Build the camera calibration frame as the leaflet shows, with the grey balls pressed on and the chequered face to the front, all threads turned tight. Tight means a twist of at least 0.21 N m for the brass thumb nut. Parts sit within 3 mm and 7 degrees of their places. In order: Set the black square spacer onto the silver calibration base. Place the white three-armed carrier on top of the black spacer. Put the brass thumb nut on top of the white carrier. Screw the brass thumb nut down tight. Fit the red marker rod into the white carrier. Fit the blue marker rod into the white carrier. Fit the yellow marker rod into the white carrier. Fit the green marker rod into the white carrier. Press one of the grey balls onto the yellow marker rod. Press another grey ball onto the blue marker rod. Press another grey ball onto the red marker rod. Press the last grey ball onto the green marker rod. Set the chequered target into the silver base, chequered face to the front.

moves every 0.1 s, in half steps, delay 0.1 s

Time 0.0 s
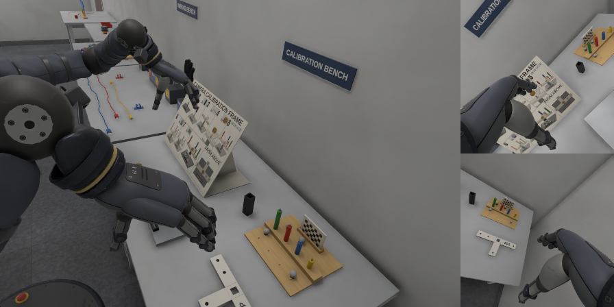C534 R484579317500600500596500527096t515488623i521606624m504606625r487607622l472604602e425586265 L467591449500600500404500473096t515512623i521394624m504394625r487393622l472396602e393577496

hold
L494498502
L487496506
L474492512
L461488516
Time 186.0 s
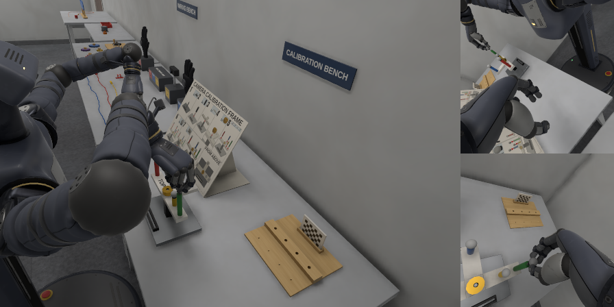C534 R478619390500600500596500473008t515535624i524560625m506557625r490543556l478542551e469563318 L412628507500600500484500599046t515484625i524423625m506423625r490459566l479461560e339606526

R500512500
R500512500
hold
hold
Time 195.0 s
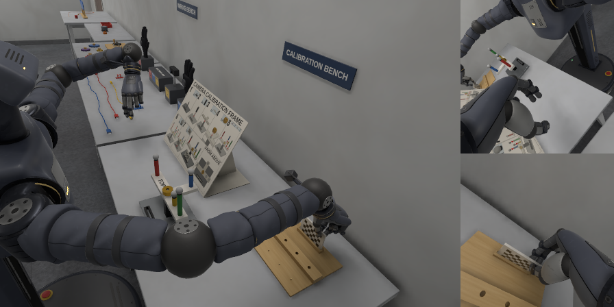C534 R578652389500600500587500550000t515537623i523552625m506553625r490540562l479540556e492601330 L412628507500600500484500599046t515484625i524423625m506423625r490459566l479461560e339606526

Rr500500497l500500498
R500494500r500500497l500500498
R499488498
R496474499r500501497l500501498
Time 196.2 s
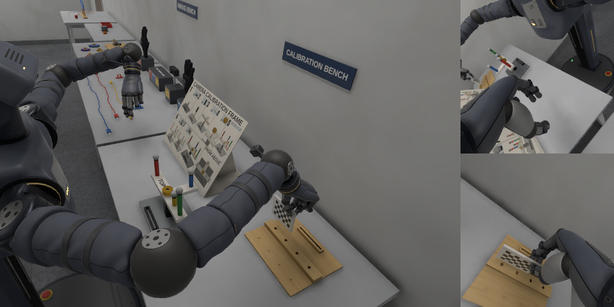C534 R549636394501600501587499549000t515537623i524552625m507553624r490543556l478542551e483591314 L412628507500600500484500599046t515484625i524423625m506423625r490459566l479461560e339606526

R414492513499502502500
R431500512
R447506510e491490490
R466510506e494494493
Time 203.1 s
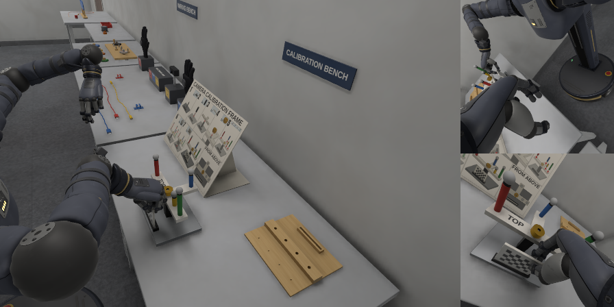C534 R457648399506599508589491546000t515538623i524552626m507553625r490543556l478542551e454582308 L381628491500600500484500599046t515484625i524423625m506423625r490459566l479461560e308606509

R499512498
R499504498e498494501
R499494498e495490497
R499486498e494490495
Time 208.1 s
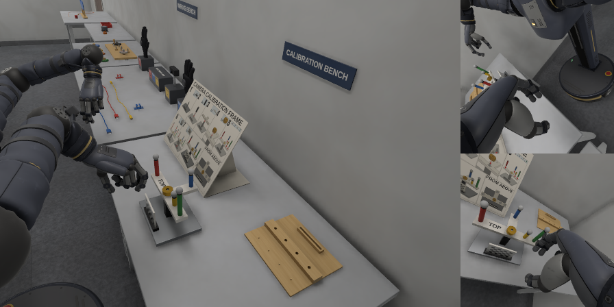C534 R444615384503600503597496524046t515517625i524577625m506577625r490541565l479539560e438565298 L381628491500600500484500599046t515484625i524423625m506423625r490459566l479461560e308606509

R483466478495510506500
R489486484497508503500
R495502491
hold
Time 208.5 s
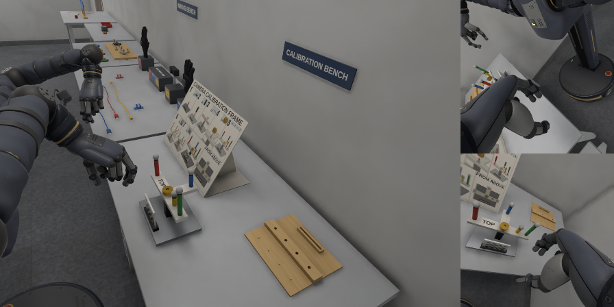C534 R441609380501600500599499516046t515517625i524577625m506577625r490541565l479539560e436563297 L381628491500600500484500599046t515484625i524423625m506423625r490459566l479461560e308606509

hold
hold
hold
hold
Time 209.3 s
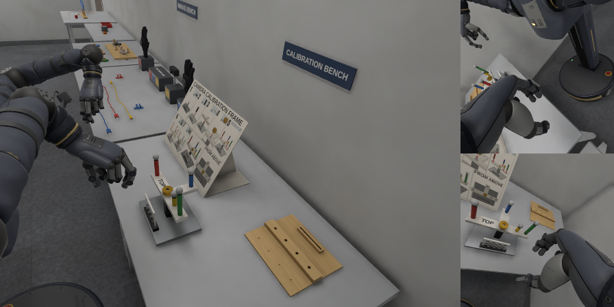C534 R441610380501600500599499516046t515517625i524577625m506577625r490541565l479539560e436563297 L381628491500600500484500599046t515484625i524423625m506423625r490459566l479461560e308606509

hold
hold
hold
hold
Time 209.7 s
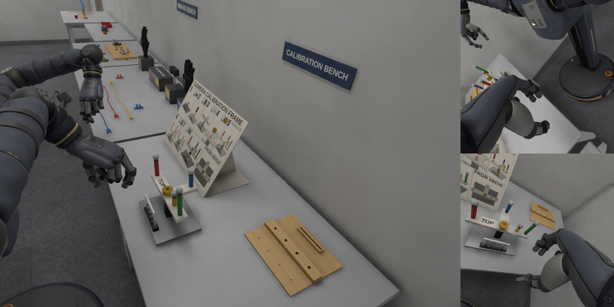C534 R441610380501600500599499516046t515517625i524577625m506577625r490541565l479539560e436563297 L381628491500600500484500599046t515484625i524423625m506423625r490459566l479461560e308606509

done
